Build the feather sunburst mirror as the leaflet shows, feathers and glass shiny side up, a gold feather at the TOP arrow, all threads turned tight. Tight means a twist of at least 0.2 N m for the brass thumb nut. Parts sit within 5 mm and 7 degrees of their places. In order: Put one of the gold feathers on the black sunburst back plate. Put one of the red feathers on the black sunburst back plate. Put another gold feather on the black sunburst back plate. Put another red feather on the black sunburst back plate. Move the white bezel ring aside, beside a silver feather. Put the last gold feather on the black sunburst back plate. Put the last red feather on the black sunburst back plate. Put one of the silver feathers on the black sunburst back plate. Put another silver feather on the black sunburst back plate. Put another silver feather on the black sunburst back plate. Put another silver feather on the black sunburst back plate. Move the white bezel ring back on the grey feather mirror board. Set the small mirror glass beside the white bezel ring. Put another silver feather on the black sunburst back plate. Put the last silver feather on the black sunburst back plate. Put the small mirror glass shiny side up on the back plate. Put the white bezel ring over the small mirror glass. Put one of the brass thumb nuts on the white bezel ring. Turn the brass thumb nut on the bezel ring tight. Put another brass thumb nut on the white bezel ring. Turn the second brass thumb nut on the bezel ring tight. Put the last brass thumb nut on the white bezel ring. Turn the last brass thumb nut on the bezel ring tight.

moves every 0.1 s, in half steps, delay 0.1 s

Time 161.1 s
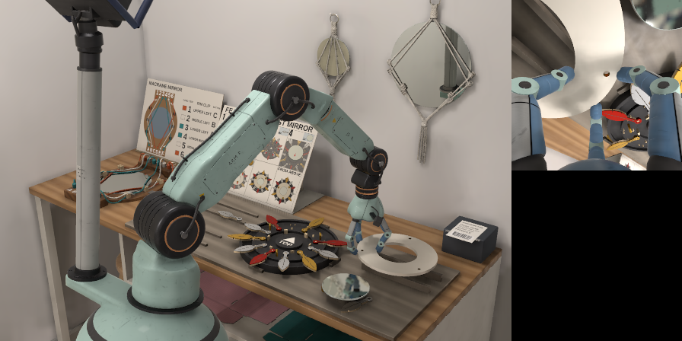C523 R571726637499600500406500533059t500460647i532518646m468517646e514609600

R507534495
hold
R500502500
hold
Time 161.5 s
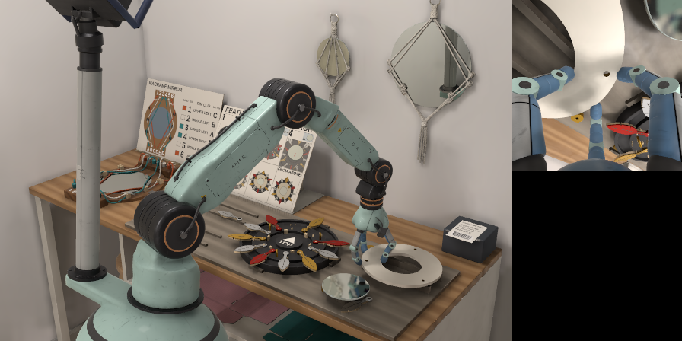C523 R572730636500600500406500534059t500460647i532518646m468517646e516612600

hold
R498508502497498494500
R497516505495496493500
R497516505497498494500
R500514502
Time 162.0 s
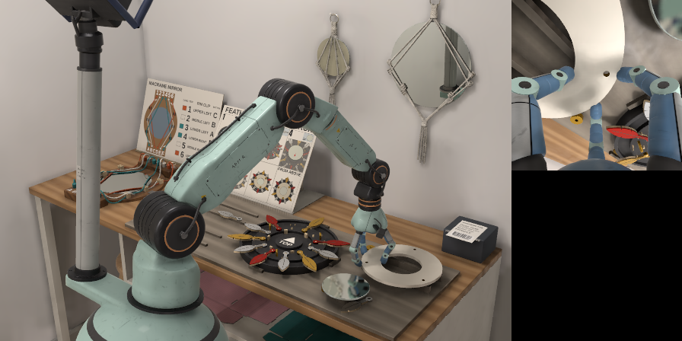C523 R572732637503600497405504532059t500460647i532518646m468517646e515613602

R500508500
R500502500
hold
hold
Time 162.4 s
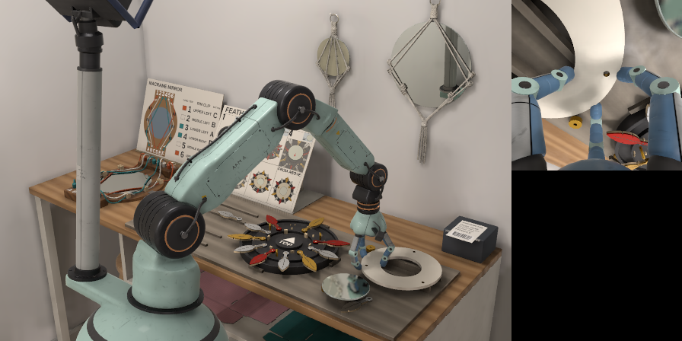C523 R572734637504600498406504533059t500460647i532518646m468517646e516613602

Rt500508498i497494499m504495499
Rt500503500i499498500m501498500
Rt500499500i501501500m499501500
Rt500497500i503502500m497502500
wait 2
